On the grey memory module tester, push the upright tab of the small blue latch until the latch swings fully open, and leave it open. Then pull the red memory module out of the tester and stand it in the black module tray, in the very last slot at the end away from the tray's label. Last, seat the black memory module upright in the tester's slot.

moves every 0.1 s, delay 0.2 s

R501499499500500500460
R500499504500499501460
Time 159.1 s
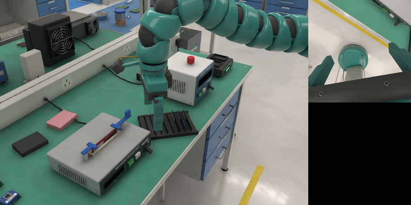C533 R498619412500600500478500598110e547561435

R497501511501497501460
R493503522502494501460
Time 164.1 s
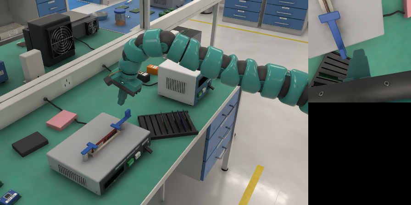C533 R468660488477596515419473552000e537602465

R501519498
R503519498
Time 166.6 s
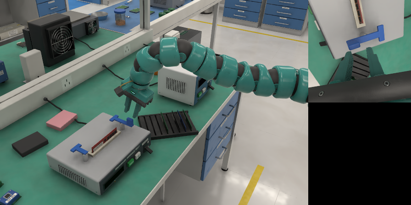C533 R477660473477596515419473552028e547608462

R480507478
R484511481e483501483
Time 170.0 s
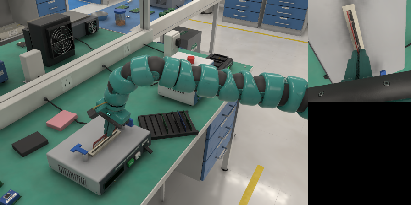C533 R459669456477596515419472552003e530608444

R528476520499489497500
R534487531499485495500
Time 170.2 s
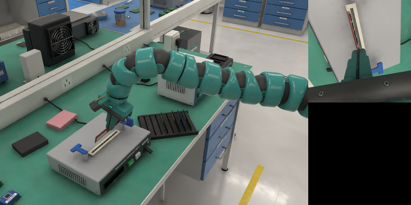C533 R462661456476596514418472550003e532606445

R535492535499484494500e521495539
R532498535499483495500
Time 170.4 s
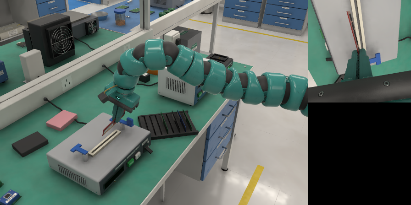C533 R470657463478597511412475540003e538607453

R532505537499483495500
R528512537499483495500
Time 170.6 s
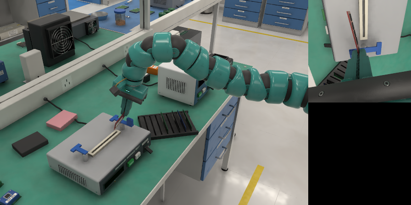C533 R475656469480598509408478532003e540606457

R523518537499485495500e516492535
R518522534499486495500
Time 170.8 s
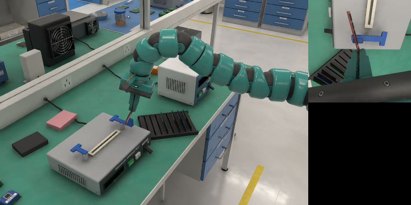C533 R482659478483598505403482517003e546608468

R516523533500487496500
R513526530500487497500
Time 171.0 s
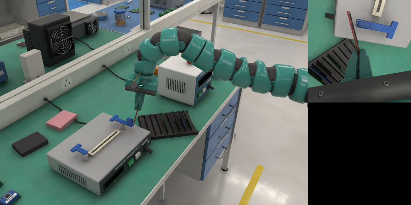C533 R486664486487599502401486507003e549605475

R512528530500488497500
R510528528500489498500
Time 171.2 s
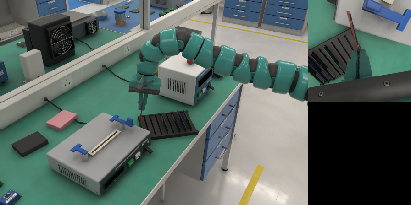C533 R488668491489599501401489500003e549606477

R509528525500490498500e496515513
R507527520500492498500
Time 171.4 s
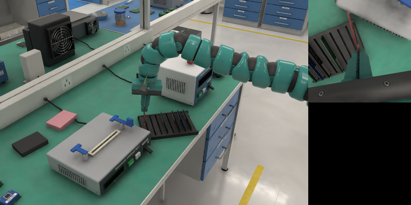C533 R491676499491600499401491489003e549609483

R504526513
R502522505501498500500
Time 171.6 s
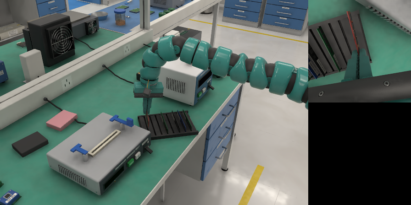C533 R492681503492600498402492484003e549610484

R501519500
R500513499
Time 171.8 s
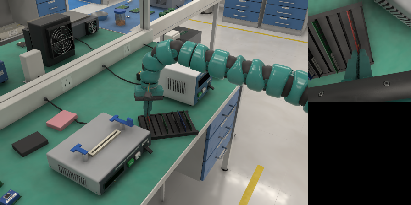C533 R492687506493600498402493482003e548613486

R500505499
hold
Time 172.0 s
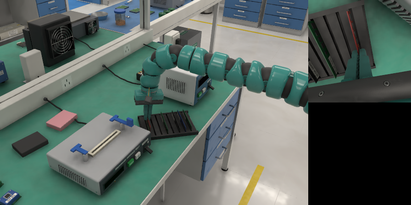C533 R492691505493600498402493481003e547617485

hold
hold
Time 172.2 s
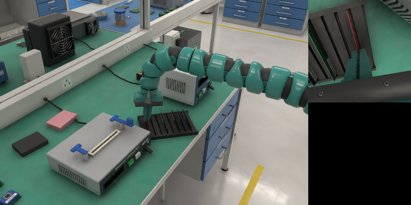C533 R492692505493600498402493481003e547617485

hold
hold
hold
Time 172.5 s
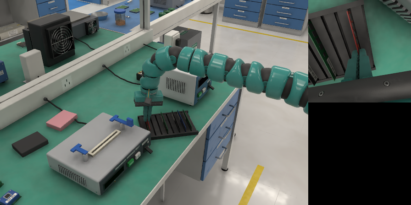C533 R492692505493600498402493481003e547617485

hold
R500498501497500499500
R500499500494499499500
R501502498495499499500
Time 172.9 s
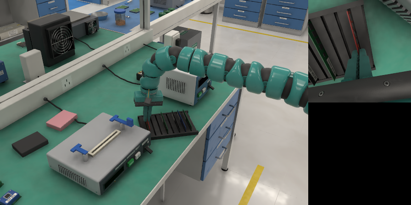C533 R491691505493600496402493481003e546618485

R505503499498500499500e493495497
R505502498e496492497
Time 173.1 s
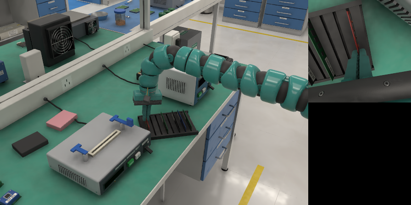C533 R491692506494599492402492481003e544618485

R506502498
R503502497
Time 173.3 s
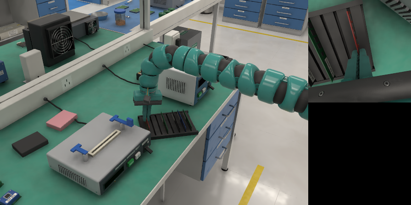C533 R491692506494600492402493481003e543617485

R502501499
R499502498503500501500
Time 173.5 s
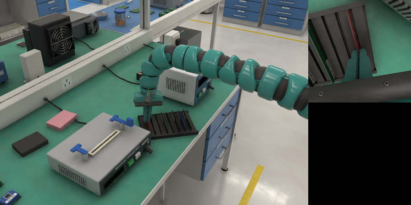C533 R492693506495600492402493481003e542614484

R499504497506500502500e499491495
R501501498506500501500e501492496
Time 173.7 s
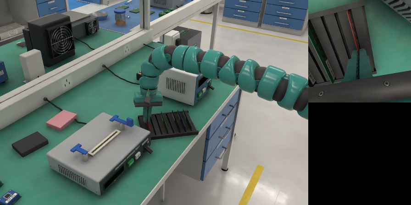C533 R492694506494600493402493481003e542613484

R503501499
hold
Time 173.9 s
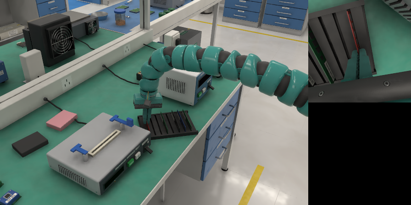C533 R491695505493600497402493481003e542610483

hold
R501498500
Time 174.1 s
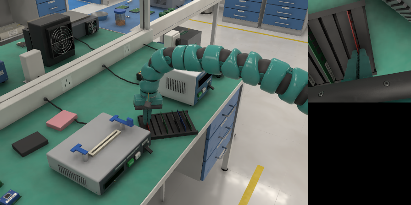C533 R491695505494600499402493480003e542609482

R502498499501500501512
hold
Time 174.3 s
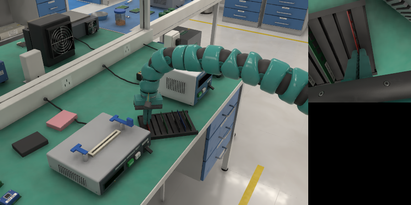C533 R492695505494600498402493481003e542610483

R501499499500500500500
hold
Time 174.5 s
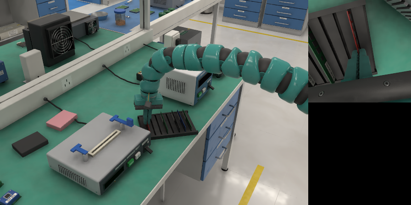C533 R492695505493600499402493481003e542609482

hold
hold
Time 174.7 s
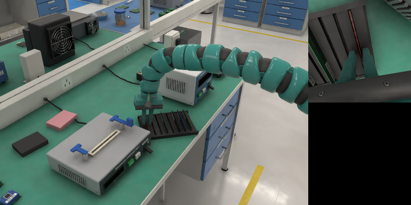C533 R492695505493600499402493481015e542609482

R502494499e503505503
R501487500e504504504
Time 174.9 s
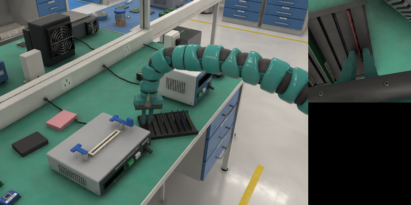C533 R492695505493600499402493481015e542609482

R506483500e509497506
R516483501500500499500e516490508
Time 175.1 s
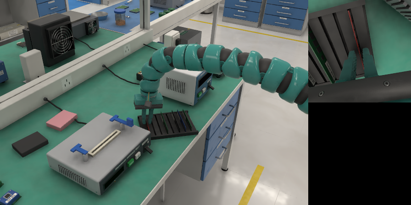C533 R492694506493600499402493481015e543609483

R527487504e522490511
R535493505500500498500e527496512
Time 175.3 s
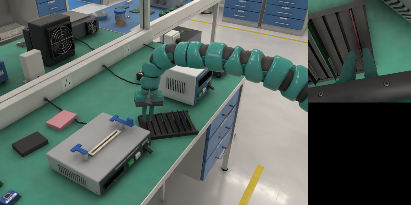C533 R493691506493600499402493481015e544607484

R538498506500500497500e530500511
R539499506500500497500e533506512
